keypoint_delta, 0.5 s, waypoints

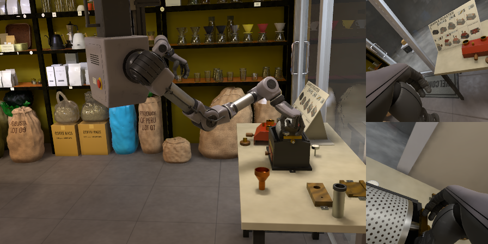R 448 493 1505, 0 100 0, 88 0 -47, 40, tips 15 16 125, 23 71 125, 5 72 125, -11 40 66, -27 38 59. L -24 316 2049, 0 100 -1, -88 -1 -47, 40, tips 15 -19 124, 23 -74 125, 5 -75 126, -13 -75 122, -34 -75 109. Base. Camera 662, -1 27 96, 100 5 0

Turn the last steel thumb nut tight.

R513500473508499496492499505t502509498i500500500m500500500r500500500l500500500 L500500500505500501497500497t500501500i500500500m500499500r500500500l500500500 B500500500
